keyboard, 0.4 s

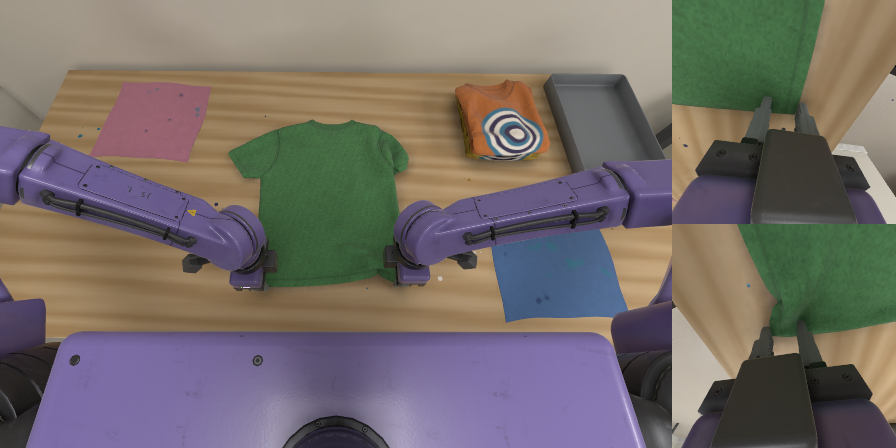R 131 635 175, 0 100 0, 1 0 100, 36. L -150 634 167, 0 100 -1, -1 -1 -100, 36. Base. Head 0 66. Camera 654, 0 91 41, 100 0 0

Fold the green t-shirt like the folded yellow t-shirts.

R> f4 w1 L> f5
